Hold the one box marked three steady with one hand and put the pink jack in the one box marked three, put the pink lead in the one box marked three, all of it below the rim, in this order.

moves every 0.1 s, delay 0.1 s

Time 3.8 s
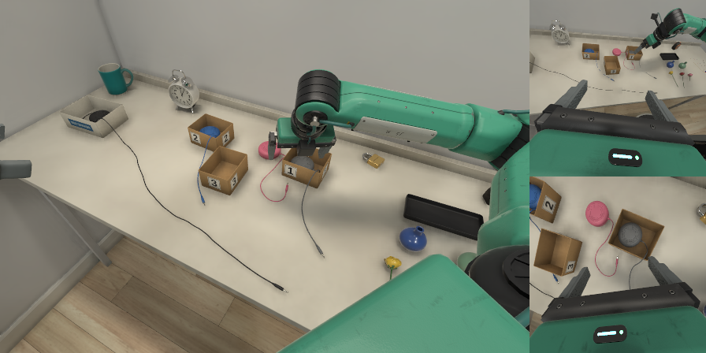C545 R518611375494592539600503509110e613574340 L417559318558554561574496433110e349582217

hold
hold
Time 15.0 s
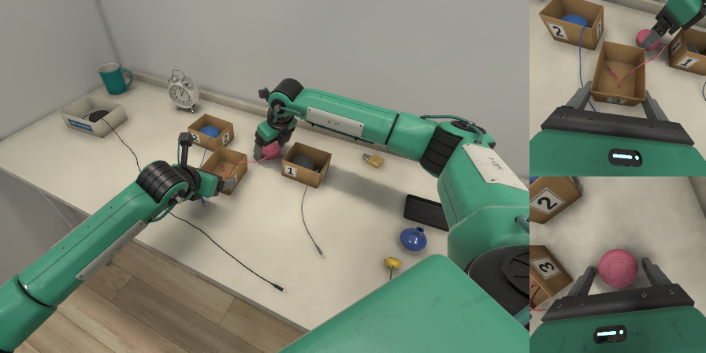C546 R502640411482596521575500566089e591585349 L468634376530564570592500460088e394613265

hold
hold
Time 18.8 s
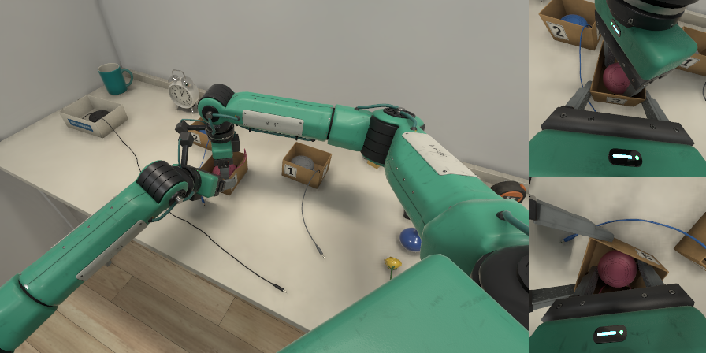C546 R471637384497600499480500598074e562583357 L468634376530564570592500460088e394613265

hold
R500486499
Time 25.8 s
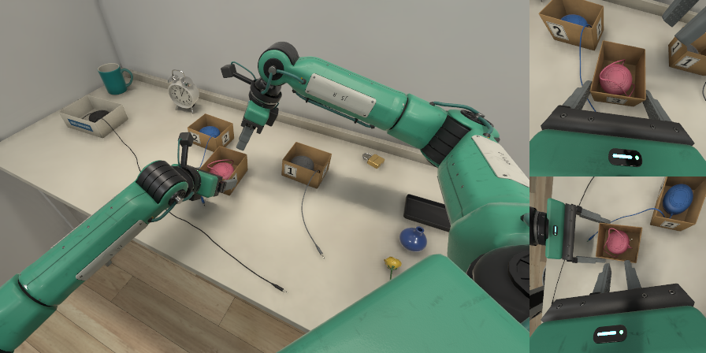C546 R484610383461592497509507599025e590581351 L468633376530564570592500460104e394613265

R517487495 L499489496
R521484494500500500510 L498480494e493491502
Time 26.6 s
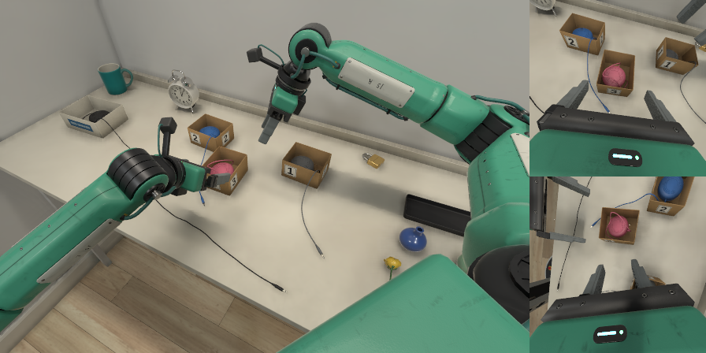C545 R499600381460592497509507599049e602575346 L464617365530564570592500460106e386607263

L497491489500500500500
hold
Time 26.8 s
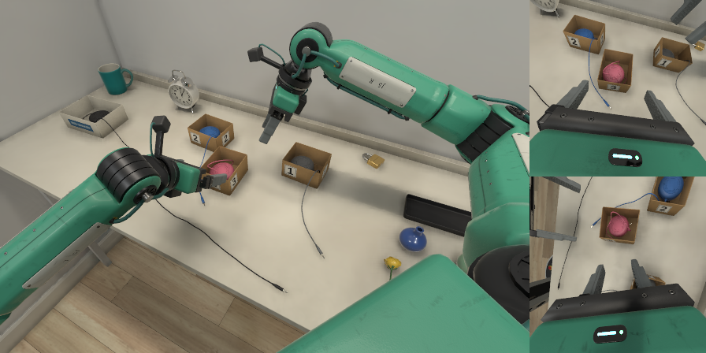C545 R499600381460592497509507599049e603575346 L463614362530564570592500460106e384606262

hold
R500499499
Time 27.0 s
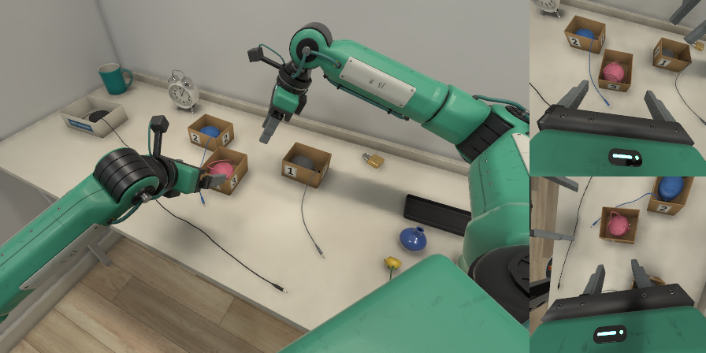C545 R499600381460592497509507599049e603575346 L463614361530564570592500460106e383606261

hold
hold
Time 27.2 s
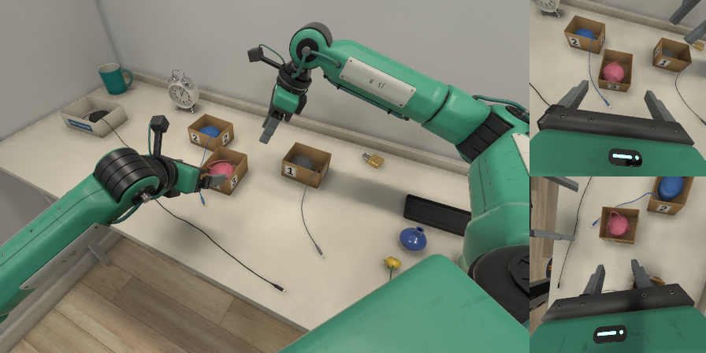C545 R499600381460592497509507599049e603575346 L463614361530564570592500460106e383606261

hold
hold
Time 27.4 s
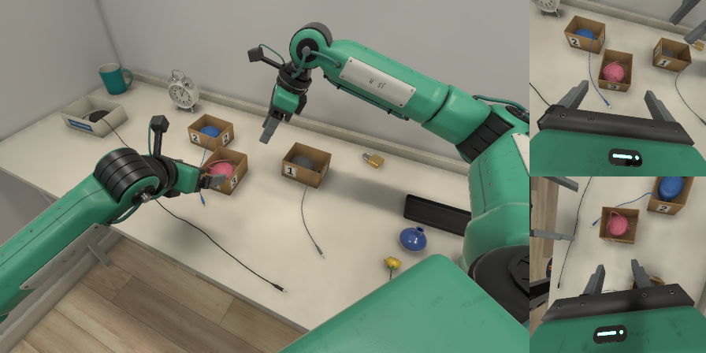C545 R499600381460592497509507599049e603575346 L463614362530564570592500460106e383606261

hold
hold
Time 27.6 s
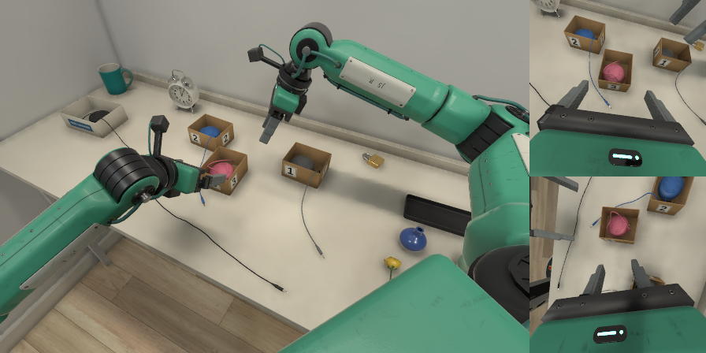C545 R499600381460592497509507599049e603575346 L463614362530564570592500460106e383606261

hold
hold
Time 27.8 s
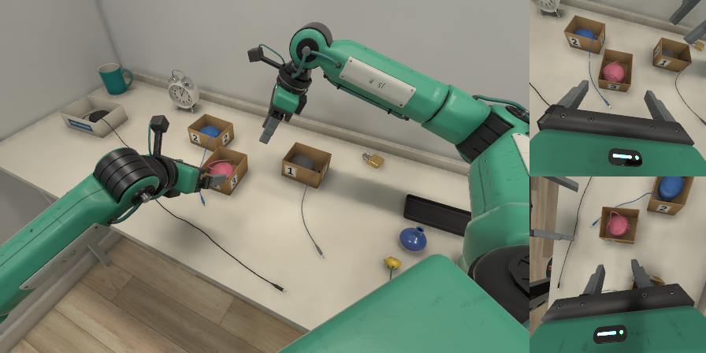C545 R499600381460592497509507599049e603575346 L463614362530564570592500460106e383606261

done
